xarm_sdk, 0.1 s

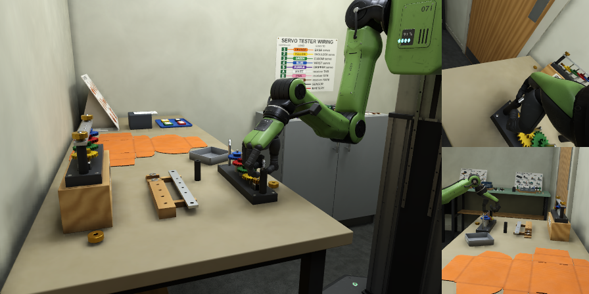R 536 -116 59, 2 2 -100, 99 10 2, 15, tips 17 26 106, 17 68 108, 7 44 74, -10 40 66. Base. Camera 1042 402 312, -58 -78 -24, -80 59 0
arm.set_servo_cartesian([536.4, -116.1, 59.1, 178.6, -1.0, 95.9])
arm.set_gripper_position(130)
arm.move_thumb(17.5, 26.1, 106.4)
arm.move_index(17.1, 67.7, 108.2)
arm.move_middle(6.6, 43.8, 73.5)
arm.move_ring(-10.0, 39.8, 65.7)
base.move(0.0, 0.0, 0.0)

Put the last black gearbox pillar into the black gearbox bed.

arm.set_servo_cartesian([537.0, -119.5, 91.7, 178.5, -1.0, 95.6])
arm.set_gripper_position(128)
arm.move_thumb(17.4, 26.4, 106.5)
arm.move_index(17.0, 68.0, 108.1)
arm.move_middle(6.6, 43.9, 74.1)
arm.move_ring(-10.0, 40.0, 65.2)
